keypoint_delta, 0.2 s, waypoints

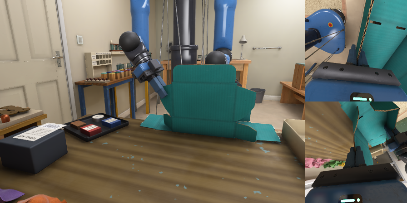R 37 140 632, 54 79 -30, 65 -16 75, 6. L 235 260 718, -1 100 0, -34 -1 -94, 7. Base. Camera 288, -1 26 97, 100 2 0

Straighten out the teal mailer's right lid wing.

R492502490518496520505499513 L499501499505499508500499496
